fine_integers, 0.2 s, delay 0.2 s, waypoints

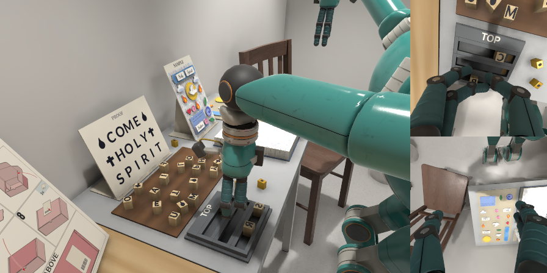R 327 -216 1043, 0 0 -100, 0 100 0, 126, tips 0 -75 146, 12 74 147, -12 74 147. L 359 445 840, 2 4 -100, 20 -98 -4, 6, tips 0 19 146, 12 -19 147, -12 11 130. Base. Camera 195 842 1223, 43 -77 -47, -88 -47 -4
32740,-21594,104343,7,31399,-33,12610,0,-7490,14558,1152,7364,14673,-1151,7364,14673,35885,44491,84017,-30856,-3094,-305,621,0,1910,14559,1152,-1922,14664,-1151,1081,12976,0,0,0

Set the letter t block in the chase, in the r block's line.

32701,-21546,104300,-3,31418,4,12610,0,-7487,14560,1151,7360,14675,-1152,7360,14675,43944,44272,84017,-30435,7015,-258,683,0,1963,14484,1151,-1956,14674,-1152,1086,12981,-8,-9,1
